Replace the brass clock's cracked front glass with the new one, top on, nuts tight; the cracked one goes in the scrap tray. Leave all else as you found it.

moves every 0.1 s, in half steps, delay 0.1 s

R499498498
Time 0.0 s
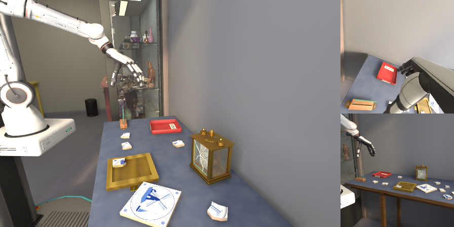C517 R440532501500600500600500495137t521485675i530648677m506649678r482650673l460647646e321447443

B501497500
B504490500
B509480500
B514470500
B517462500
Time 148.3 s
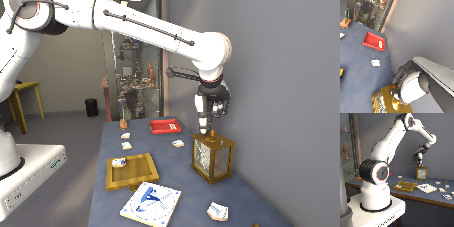C517 R531559399501600500525500597014t521548676i534583678m509583677r486560580l469560572e426474367

R497498499501482504500
R497498499501494502500
hold
hold
Rt500505498i499497499m500498499r500501500
R497496499500504500500t500501500i500499500m500499500r500500499
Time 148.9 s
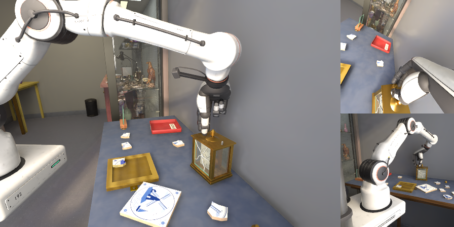C517 R531559399500600500517500599014t521548676i534583678m509583677r486560580l469560572e429477367

R497496499500514500500t500499500i500501500m500501500r500499500
R497494499500526500500t500499500i500502500m500502500r500499500
R497494499500542500500t500498500i500502500m500502500
R497496499499554498500t500498500i500503500m500503500r500501500
R496498499499560498500t500497500i500503500m500503500
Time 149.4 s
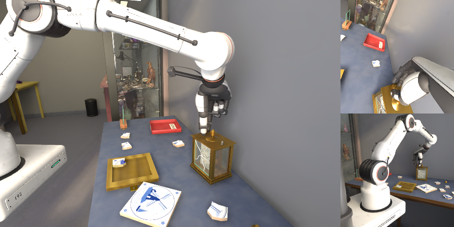C517 R531559399499600500541501591019t521546676i534585678m509586678r486559580l469560572e421469368

R496498499499564498500i500504500m500503500r500499503l500499502
R498496501499562498500r500498509l501497507
R498496501499560496500l500498505
R496498499497554497500m500501500r500499505l502496505
R496498501497546499500r500500503l501498504
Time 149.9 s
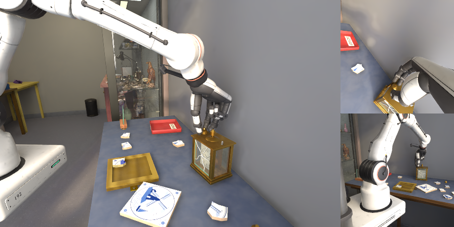C517 R531559399499600501582500558025t521543676i534589678m509589678r486558587l469557578e410461370

R498498501497542499500r500500503l501498504
R498498501497542499500r500500503
R496496501497540499500r500500503l500500502
R498496501497538499500r500500503l500501502
R498498501497540499500
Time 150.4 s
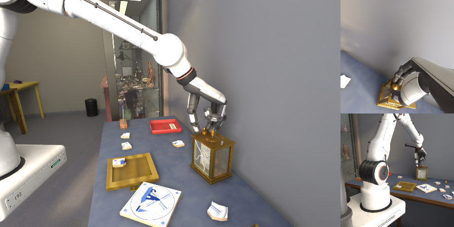C517 R530559400499600501599501516025t521543676i534589678m509590678r486557592l470554583e403457375

R500498500497542499500l500501502
R498498501497540499500
R497500499497536499500
R499498498496530499500
R499498498497518499500
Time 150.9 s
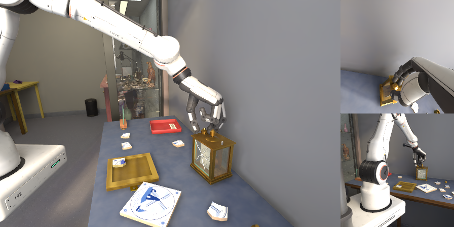C517 R530559400500600501598500483025t521543676i534589678m509590678r486557594l469556585e403457378

R499498498
hold
R497498499498500501500
R497498499
hold
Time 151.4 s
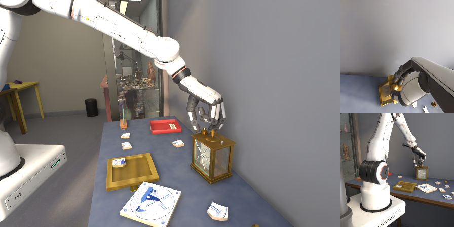C517 R530559400500600500597500475025t521543676i534589678m509590678r486557594l469556585e403458379

Rt501501500i499497500m500498500
Rt501504500i499495500m500495500
R497498499500498500500i500495500
Rt500503500i500495500m500495500
Rt500503500i500494500m500495500
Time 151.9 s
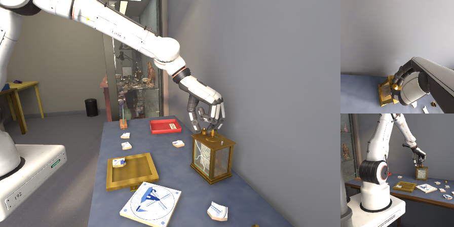C517 R530559400500600500597500475018t522546676i533585678m509586678r486557594l469556585e403458379

R497498499501498502500t500499500i500499499m500500499
R497498499501496502500t500503499i499498499m500499499r500500499l501500499
R497500499502486499500t500507498i499496498m500497498r500500496l501500496
R497498499502476499500t501509497i499494498m500495498
R497498497500466500500t501508498r500500496l501501496
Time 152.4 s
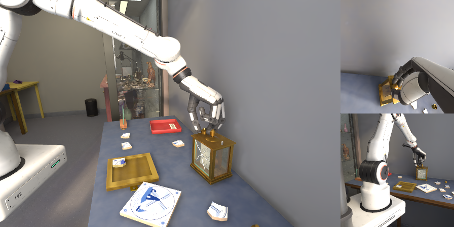C517 R530559400500600500598500480016t522548676i534584678m509585678r486557593l470556584e403458378

R497498497500460500500t500507498r500500496l501501496
R497498497502460499500r499500496
R497498497502460499500r499500496l500501497
R497498499502460499500r500501496l500501497
R497498499503460501500
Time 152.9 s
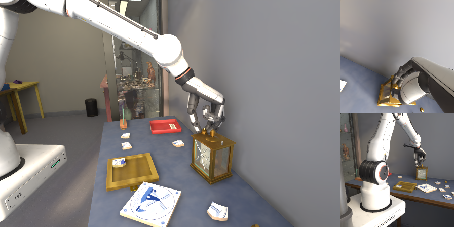C517 R530559400500600499598501520014t522549676i534583678m509584677r486557586l470557577e404457374

R499498496503460501500r500501496l500501497
R499498498504458501500
R497496499504454499500r499501497l500501497
R497496499504448499500
R499496498503442501500r500502498
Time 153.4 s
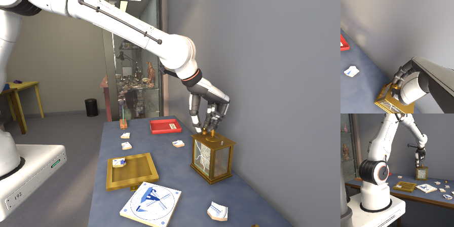C517 R530559400500600499585501553014t522548676i534583678m509584677r486558581l469559573e408460371

R499498498503438501500
R499498498503434501500
R499498496503438501500t500508498r499502499
R499498498503446501500
R497496499501458502500
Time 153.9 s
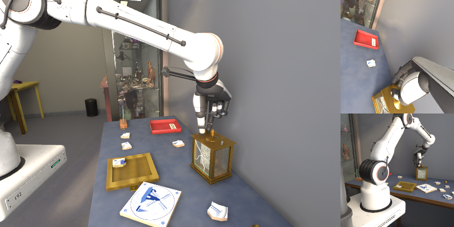C517 R531559400501600499541500591014t522548676i534583678m509583677r486560579l469559572e421469368

R497498499501468504500
R497498499501482504500
R499498498501492502500
hold
R497498499
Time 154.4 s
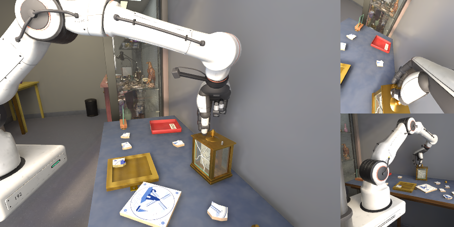C517 R531559400500600500517500599014t522548676i534583678m509583677r485561579l469559572e429477367

Rt499507498i499496499m500497499
Rt500503499i500498499m500499499
R497496499500502500500t500499500i500501500m500501500
R497496499500512500500t500499500
R497496499500524500500t500498500i500502500m500502500
R497496499500536500500t500498500i500502500m500502500
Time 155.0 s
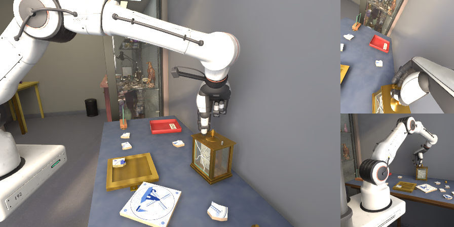C517 R531559400499600500523500597017t522546676i534584678m509585677r485561579l469559572e428476367

R497496499499548498500t500497500i500503500m500503500
R496496499499558498500t500499500i500504500m500503500r500499502l500499502
R496496499499566498500m500503500r500498506l500498505
R497498499499564498500t500500501r501495507
R498498501499560496500i500501500r500498508l501498507
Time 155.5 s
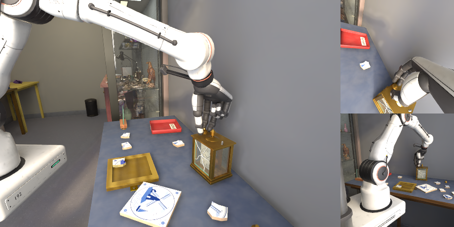C517 R531559400498600501572501570024t522544676i534589678m509589677r486558584l469557576e413463370

R496498501497556497500t500499500l501500505
R496496501497550499500m500501501r500500506l501500504
R497496499497546499500r500500503l501500502
R498498501497542499500r500500503l500500502
R496498501497540499500r500500502l500500502
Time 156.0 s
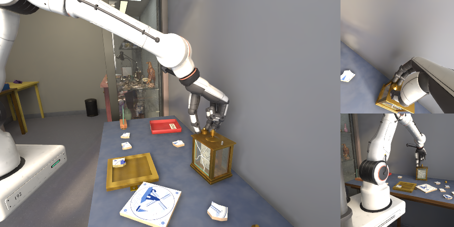C517 R530559400499600501596501530026t522543676i534589678m509590678r486557592l470556582e405458373

R498498501497540499500l500499502
R498498501497540499500
R498498501497540499500l501499501
R498498501497542499500
R497498499497540499500
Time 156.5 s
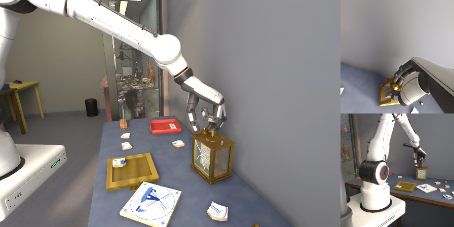C517 R530559400499600501600501491026t522543676i534589678m509590678r486557594l470555585e403457377

R499498498497532499500
R499498498497520499500
hold
R497500499498502501500
R497498499
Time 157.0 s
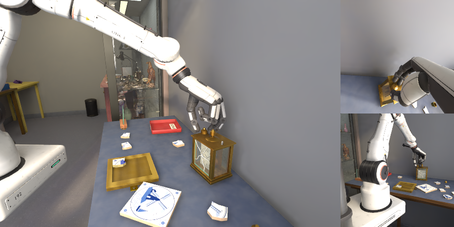C517 R530559400500600501597500475026t522543676i534589678m509590678r486557594l470555585e403458379

hold
Rt500499500m500499499
Rt500504500i500496500m500494499
R497498499500498500500m500495500
Ri499496500m500496500
R497500499500498500500t500503500i499496500m500499500
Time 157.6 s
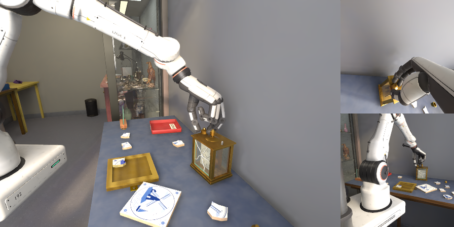C517 R530559400500600500597500475019t522546676i534586678m509586678r486557594l470555585e403458379

Rt500503500i500496500m500501500
R497498499500498500500t500499500i500501500m500499500
R497498499500490500500t500502499i500500499m500498499r500500499l500500499
R497500497500480500500t500506498i499498499m500495498r500500496l500501497
R497498497502468499500t500507498i499496499l501501496
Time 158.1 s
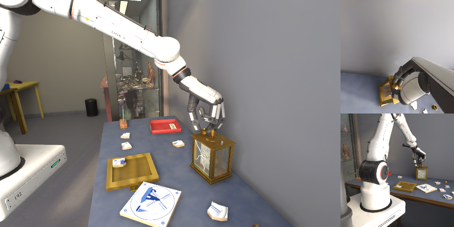C517 R530559400500600499599500484016t522548676i534585678m509585677r486557592l470556583e403457378

R497498497502462499500t500507498r500500496l501501496
R499498498502460499500i499496499r500500496l501501496
R499498498503458501500r500500496
R499498498503460501500r500501496l500501497
R499498498502460499500r500501496l500501497
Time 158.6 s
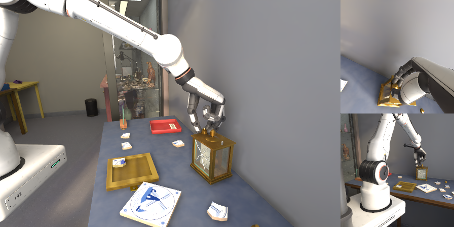C517 R530559400499600499598501518015t522549676i533584678m509585677r486557586l470557578e404457375

R497498497502460499500t500507498r500501496l500501497
R497498497502456499500
R499496498503454501500r499501497l500501497
R499496498504452501500
R499498498504446501500
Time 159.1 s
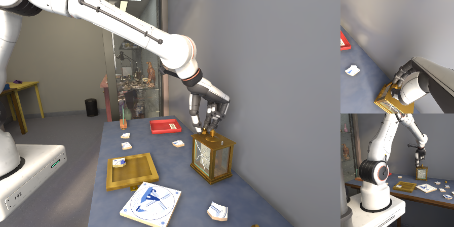C517 R530559400500600499580501560015t522548676i533584678m509584677r486558581l469559573e410461371

R499498498503440501500t499507498r500502499
R499496498503436501500
R499496498503436501500
R499498498503442501500r499502499
R499498498503454501500
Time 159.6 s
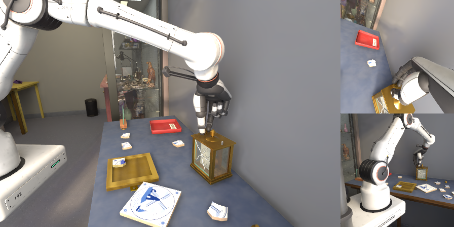C517 R531559399501600499539501592015t522548676i533584678m509584677r486560580l469559572e420469368

R497498499501466502500
R497498499501476502500
hold
hold
R497496499t499506499i500497499m500498500
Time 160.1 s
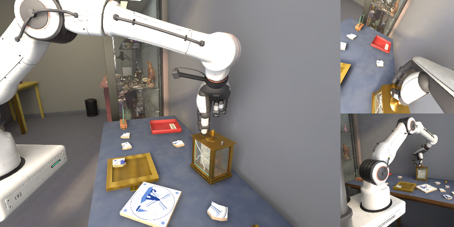C517 R531559399500600500517500599015t522548676i533584678m509584677r485561580l469559572e428477367

R497496499501504502500t500502500i500499500m500499500
R497496499500516500500t500499500i500501500m500500499
R497496499500528500500m500501499
R497494499500540500500t500498500i500502500m500502500
R497496499500550500500t500498500i500503500m500502500
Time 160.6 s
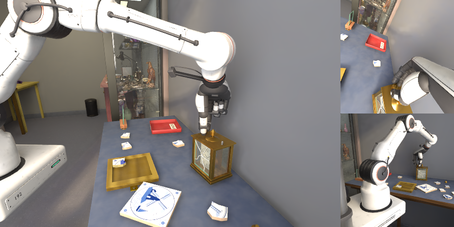C517 R531559399499600500531500595018t522547676i533585678m509586677r485561580l469559572e426474367

R496496501499560498500m500502500
R496498501499566498500i500503500m500503500r500499502l500499502
R496498499499564498500t500499500r500500505l501497508
R497498499497560497500t500499500i500502500r500498505l500499506
R497496499497554497500r500497509l501499503
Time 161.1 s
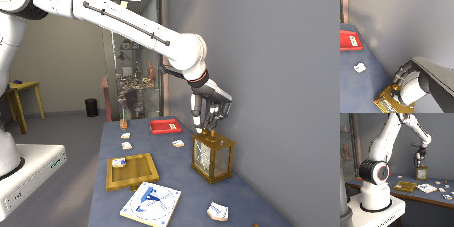C517 R530559399498600501578501563023t522545676i533589678m509589677r485560583l469557577e412462370

R496496501497546499500r500499505l501498504
R496498501497542499500r500501505l502498504
R498498501497542499500t500499500r500500503l501499505
R498498501497540499500r500498504
R498496501497538499500
